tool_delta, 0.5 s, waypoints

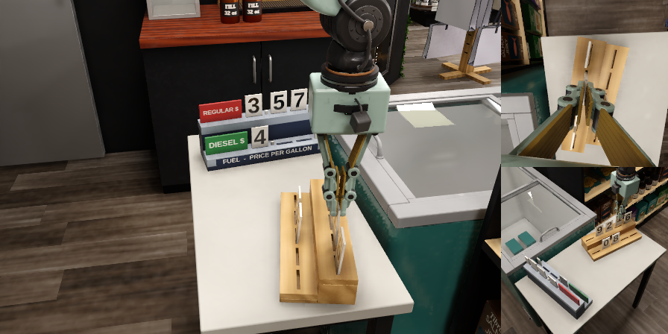R 153 507 698, 1 100 0, -100 1 3, 2. Camera 668, -1 52 85, 100 2 0

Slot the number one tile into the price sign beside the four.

R461507411499500460498
